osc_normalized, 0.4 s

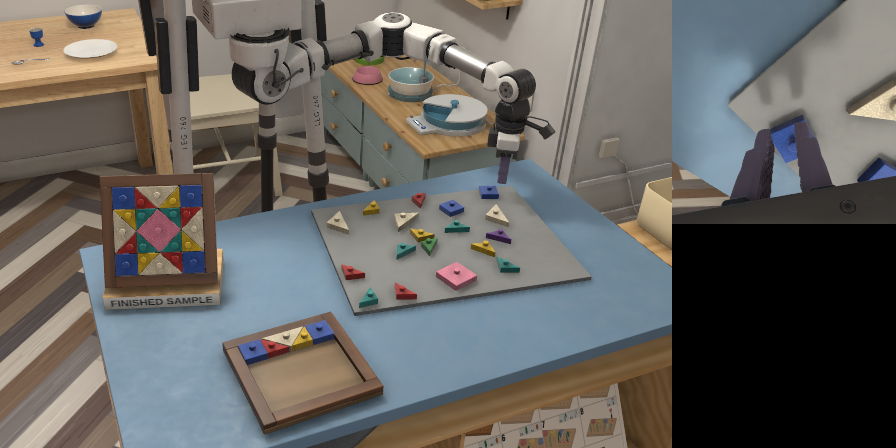R 519 492 64, 0 0 -100, 81 -58 0, 20. Base. Camera 1802 -483 936, -77 33 -54, 39 92 1

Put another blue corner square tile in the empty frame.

[0.000, 0.000, 0.000, 0.000, 0.000, -0.014, 0.64, 0.049, -0.443, 0.000]
